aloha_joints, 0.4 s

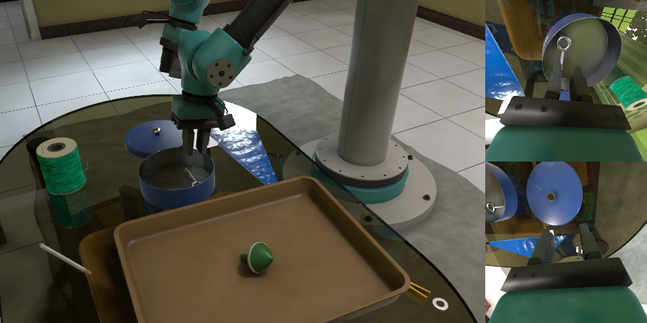R joints 9 69 97 49 -21 133, 607 -253 151, 40 -2 -92, -27 -96 -10, 44. L joints -5 97 41 146 -37 93, 752 -36 91, 18 -2 -98, 88 -44 17, 18. Camera 1299 557 592, -63 -54 -56, -65 76 0
[-0.087, 1.699, 0.719, 2.554, -0.646, 1.631, 0.19, 0.158, 1.207, 1.698, 0.858, -0.361, 2.317, 0.46]

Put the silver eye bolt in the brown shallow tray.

[-0.089, 1.713, 0.713, 2.629, -0.638, 1.636, 0.19, 0.158, 1.207, 1.698, 0.858, -0.361, 2.317, 0.46]
